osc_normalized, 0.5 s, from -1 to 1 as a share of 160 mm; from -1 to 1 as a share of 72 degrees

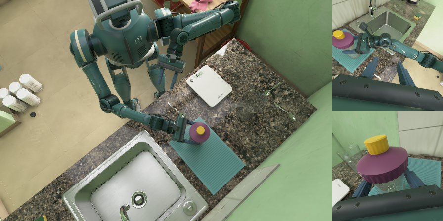R 614 215 1025, 45 85 -28, 88 -47 0, 78. L 384 124 1180, 59 -47 -65, -64 -77 -2, 50. Base. Camera 819 43 2074, -33 5 -94, 27 96 -4

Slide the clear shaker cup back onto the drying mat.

[0.000, 0.000, 0.000, 0.000, 0.000, 0.000, -0.81, 0.000, 0.000, 0.000, 0.000, 0.000, 0.000, 0.09, 0.000, 0.000, 0.000]
